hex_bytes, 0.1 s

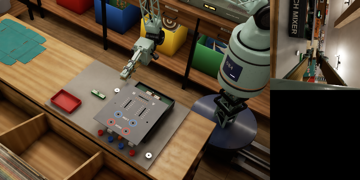R -11 1043 1015, -48 2 -88, -5 -100 0, 12. Base. Camera 1154, 3 75 66, 100 -4 0

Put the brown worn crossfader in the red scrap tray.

8338577F186095E855EE8800800800
